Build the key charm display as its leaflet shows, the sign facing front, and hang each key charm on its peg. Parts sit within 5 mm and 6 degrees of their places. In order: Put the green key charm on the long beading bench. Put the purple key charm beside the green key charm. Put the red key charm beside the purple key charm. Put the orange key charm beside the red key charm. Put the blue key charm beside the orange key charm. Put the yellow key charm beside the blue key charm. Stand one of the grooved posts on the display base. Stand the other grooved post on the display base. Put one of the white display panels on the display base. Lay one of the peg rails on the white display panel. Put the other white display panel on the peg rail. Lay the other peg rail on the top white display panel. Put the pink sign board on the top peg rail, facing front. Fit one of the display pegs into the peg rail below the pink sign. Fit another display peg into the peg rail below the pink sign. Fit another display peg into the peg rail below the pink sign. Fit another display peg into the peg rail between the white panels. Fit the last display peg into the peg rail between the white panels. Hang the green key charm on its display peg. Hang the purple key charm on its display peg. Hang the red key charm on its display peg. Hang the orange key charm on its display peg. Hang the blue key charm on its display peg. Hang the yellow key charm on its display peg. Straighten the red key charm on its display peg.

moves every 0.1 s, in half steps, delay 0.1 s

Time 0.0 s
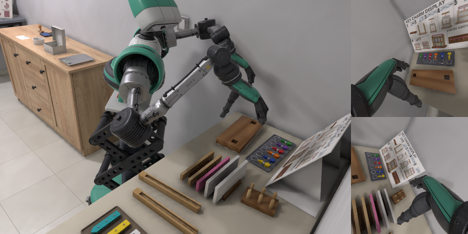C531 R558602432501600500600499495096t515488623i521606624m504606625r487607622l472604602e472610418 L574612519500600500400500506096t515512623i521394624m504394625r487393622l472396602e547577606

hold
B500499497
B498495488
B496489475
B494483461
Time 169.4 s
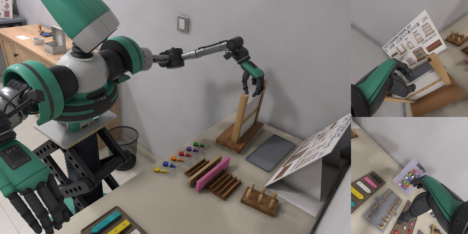C531 R441602339501600500585499447096t515488623i521606624m504606625r487607622l472604602e359610369 L586615509508599493422510562019t515471624i524436625m507436626r490460566l478460559e505607575

L416424461495508495500
L415450453494506497500
L420488445494506497500
L426526434495506497500e475478526
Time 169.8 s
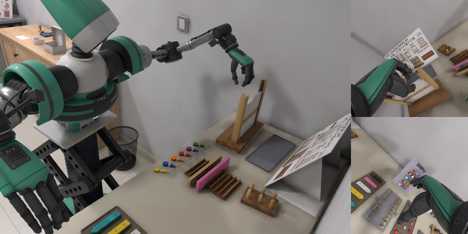C531 R441602339501600500585499447096t515488623i521606624m504606625r487607622l472604602e359610369 L569604500511599489425515564019t515471624i524436625m507436626r490460566l479461560e500600581

L429558427495506497500e487510510
L435582422495506497500
L440594420496506499500
L442596415496504499500
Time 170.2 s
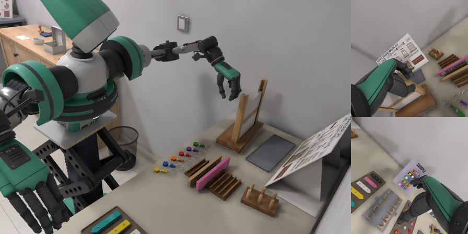C531 R441602339501600500584499447096t515488623i521606624m504606625r487607622l472604602e359610369 L556619485513598487428518567019t515471624i524436625m507436626r490460566l479461560e499604581

L447594412496502499500
L451594408498502498500
L456594405
L462594402
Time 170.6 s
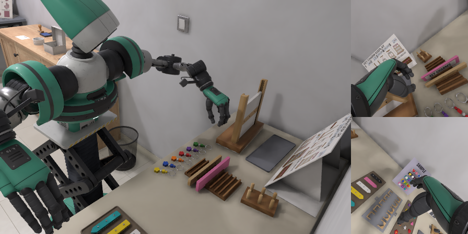C531 R441602339501600499585499447096t515488623i521606624m504606625r487607622l472604602e359610369 L546638467513598485429520567019t515471624i524436625m507436626r490460566l479461560e504622570

L467592410
L471588421
L478580441
L484568460
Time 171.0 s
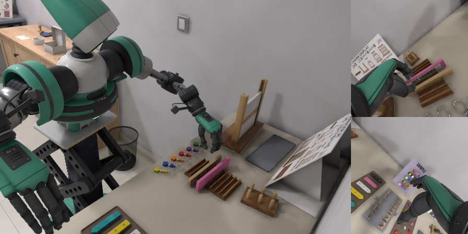C531 R441602339501600500584499447096t515488623i521606624m504606625r487607622l472604602e359610369 L540656450513598485429520567019t515471624i524436625m507436626r490460566l479461560e504637556

L491550477
L497532490
L500518498
hold
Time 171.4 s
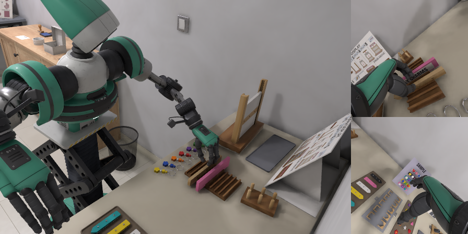C531 R441602339501600500585499447096t515488623i521606624m504606625r487607622l472604602e359610369 L539664447514598485429520567019t515471624i524436625m507436626r490460566l479461560e502641554

hold
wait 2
L500506502498502498500
L502512502
L502522502
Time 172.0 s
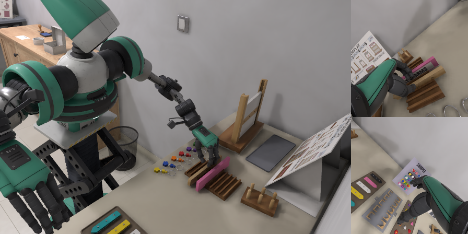C531 R441602339501600500585499447096t515488623i521606624m504606625r487607622l472604602e359610369 L539665447514598484429521568019t515471624i524436625m507436626r490460566l479461560e501641555

L500530502
L500528502
L500518502
L500506500
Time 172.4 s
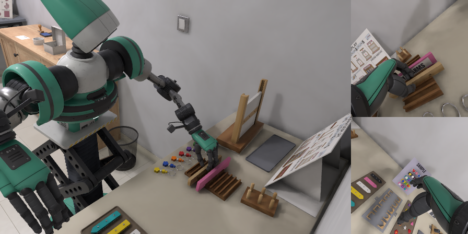C531 R441602339501600500585499447096t515488623i521606624m504606625r487607622l472604602e359610369 L539670447514598484430521568019t515471624i524436625m507436625r490460566l479461560e500642555

hold
L500500500
hold
hold
Lt500495500i500505500m500505500
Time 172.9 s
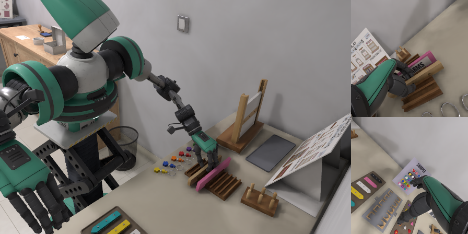C531 R441602339501600500585499447096t515488623i521606624m504606625r487607622l472604602e359610369 L539670447514598484429521568019t515471624i524436625m507437625r490460566l479461560e500642555

hold
Lt500495500i500505500m500506500
Lt500496500i500504500m500504500
Lt501493498i499503499m500503498r500500499
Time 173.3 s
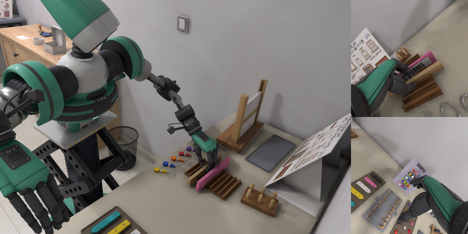C531 R441602339501600500585499447096t515488623i521606624m504606625r487607622l472604602e359610369 L539670447514598484429521568010t515466625i524441626m507442626r490460566l479461560e500642555

Lt502480492i498509496m499509495r500500497l500500498
Lt504470486i497514494m499514492
Lt503473488i498513495m499513494r500500497l501500497
L500496500t503472487i497514494m499514493r500500497
